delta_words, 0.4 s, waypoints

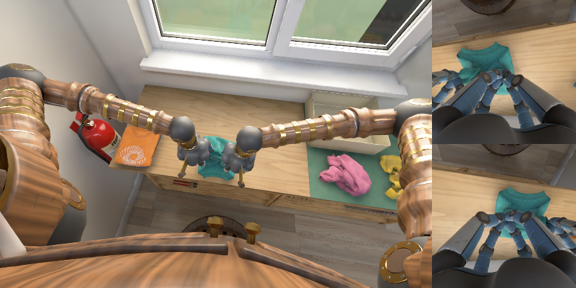R 74 781 314, -9 99 12, -70 -15 70, 4, tips 0 -8 178, 12 2 179, 1 15 176, -10 2 179. L -69 779 338, 13 99 8, -89 15 -44, 2, tips 0 5 181, 8 -5 181, 1 -17 175, -10 -3 178. Base. Camera 1710, 0 88 47, 100 0 0

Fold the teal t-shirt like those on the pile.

R left 2 down 39 near 16 tipaway 1 cw 8 close 4t500525482i463498472m500470479r537498471 L left 3 down 39 near 16 tipaway 1 ccw 8 close 2t500469479i459505468m498529480r536503472 B500500500
